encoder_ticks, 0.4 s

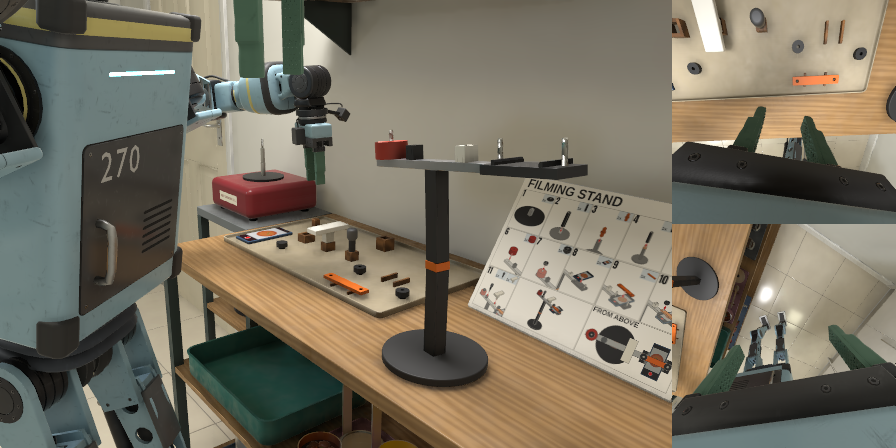R joints 122 44 -74 104 -64 115 -112, 373 -216 495, 0 0 -100, 0 -100 0, 110. L joints 125 112 -110 134 85 -97 59, 226 480 244, 5 0 -100, 58 -81 3, 47. Torso joints 511. Base. Camera 556 -756 498, -21 94 -27, 97 22 0
3432,2544,1204,3232,1314,3356,779,110,3473,3323,799,3571,3017,941,2716,47,511,0,0,2048

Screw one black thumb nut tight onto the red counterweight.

3429,2544,1202,3231,1313,3355,778,110,3424,3465,742,3508,2909,1014,2642,47,512,0,0,2048
